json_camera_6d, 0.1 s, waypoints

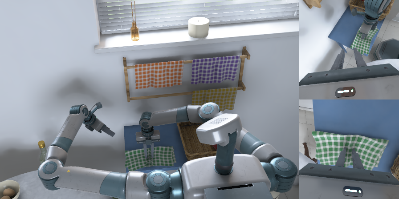R -2 318 1876, 5 81 58, 99 -10 5, 23. L -213 173 1760, 47 43 77, 65 42 -63, 37. Base. Camera 1364, -5 -81 -58
{"right": {"position": [-0.002, 0.318, 1.876], "rotation": [-0.098, -0.576, 0.812, 0.994, -0.096, 0.052], "gripper": 0.023}, "left": {"position": [-0.213, 0.173, 1.760], "rotation": [0.599, -0.797, 0.084, 0.652, 0.423, -0.629], "gripper": 0.037}, "base": [0.000, 0.000, 0.000]}

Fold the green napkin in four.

{"right": {"position": [-0.002, 0.320, 1.878], "rotation": [-0.095, -0.581, 0.808, 0.994, -0.099, 0.046], "gripper": 0.032}, "left": {"position": [-0.213, 0.173, 1.761], "rotation": [0.599, -0.797, 0.084, 0.652, 0.423, -0.629], "gripper": 0.037}, "base": [0.000, -0.001, 0.000]}
